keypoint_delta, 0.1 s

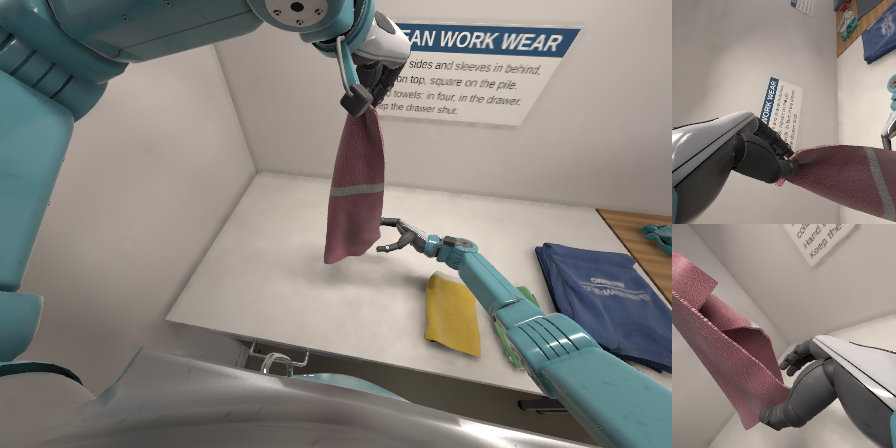R 116 516 383, -97 14 -19, -20 0 98, 61, tips 15 9 124, 21 85 125, 4 85 125. L 48 144 370, -9 86 50, -80 23 -55, 2, tips 16 -38 125, 22 -54 126, 3 -55 126. Base. Head 10 50. Camera 1532, 0 77 64, 100 0 0

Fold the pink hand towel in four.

R493501498498500508502500492t500506500i500494500m500493500 L500500500504499502496501497t505461479i496528486m501514492 B500500500
